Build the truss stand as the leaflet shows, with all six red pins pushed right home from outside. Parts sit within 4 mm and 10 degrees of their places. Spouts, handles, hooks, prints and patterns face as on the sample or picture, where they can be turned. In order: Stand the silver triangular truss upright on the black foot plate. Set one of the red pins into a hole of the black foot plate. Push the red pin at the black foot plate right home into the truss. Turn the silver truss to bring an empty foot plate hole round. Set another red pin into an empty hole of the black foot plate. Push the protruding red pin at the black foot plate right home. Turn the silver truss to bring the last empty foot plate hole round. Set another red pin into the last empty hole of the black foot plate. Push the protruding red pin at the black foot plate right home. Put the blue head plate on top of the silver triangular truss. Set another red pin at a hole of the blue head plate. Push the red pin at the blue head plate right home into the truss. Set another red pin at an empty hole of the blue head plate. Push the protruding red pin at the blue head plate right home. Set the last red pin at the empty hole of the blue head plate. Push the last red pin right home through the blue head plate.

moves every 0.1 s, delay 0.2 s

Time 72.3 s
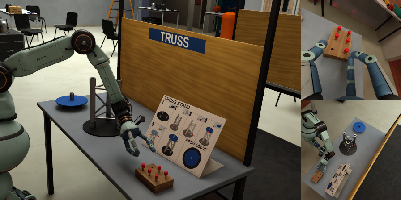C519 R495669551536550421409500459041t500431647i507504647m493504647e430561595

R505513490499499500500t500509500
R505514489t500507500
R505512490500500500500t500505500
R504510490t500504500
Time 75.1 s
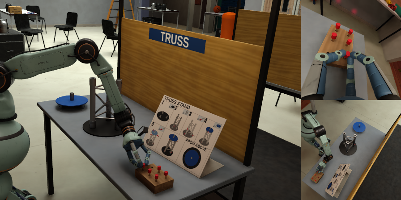C519 R498677543536550421409500458006t500478646i505502647m495502647e434569591

R500484500
R500481500
R500481500
R500481500
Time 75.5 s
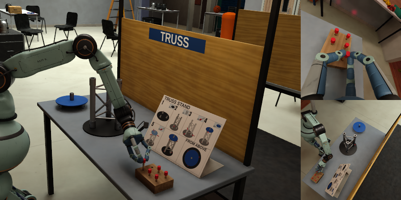C519 R498671543536550421409500458006t500478646i505502647m495502647e433565591

R500485500
R500490500
R500495500
hold
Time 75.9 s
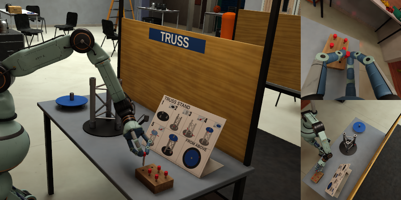C519 R498663543536550421409500458006t500478646i505502647m495502647e430558590

hold
R494501504502501498500
R487503510504502495500
R478506519507504492500
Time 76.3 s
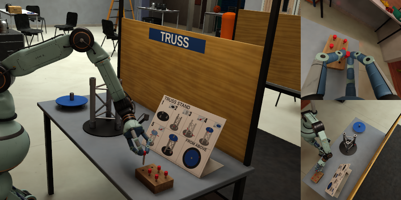C519 R497663543536550422409501459006t500478646i505502647m495502647e429557591

R469509527510506490500
R461511533512507488500
R454514538514509486500
R452515539516509485500
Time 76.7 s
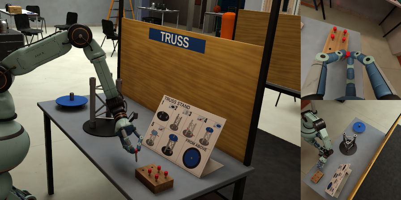C519 R485666555538555426408520467006t500478646i505502647m495502647e425553597

R453514539516509486500
R451514539516509487500
R452513539516509488500
R452512539517509488500
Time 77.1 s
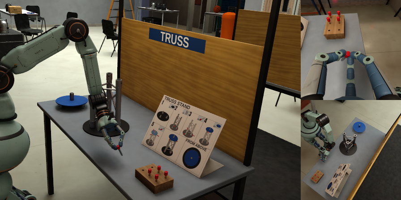C519 R464673572542562434412546487006t500478646i505502647m495502647e418549609

R450512540518509488500
R450511540518509489500
R450510541519509490500
R452508540520509491500
